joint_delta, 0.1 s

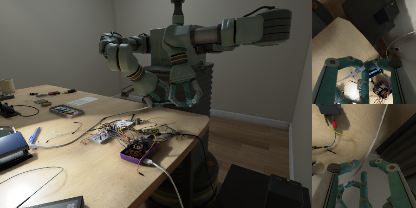R joints 91 -10 -103 51 -78 116 12, 404 136 83, -67 16 -72, -74 -18 65, 29, tips 0 -22 147, 20 11 147, -20 11 147. L joints 96 46 -96 127 -137 125 118, 403 252 77, 4 26 -97, 13 96 26, 10, tips 0 11 128, 13 -4 130, -14 -4 129. Torso joints 213. Camera 954 506 279, -77 -56 -31, -58 82 -3

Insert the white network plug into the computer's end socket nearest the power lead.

R488507507530501470529495t500502500i498499500m502499500 L500500500500500500500490t500501499i493500495m508500496
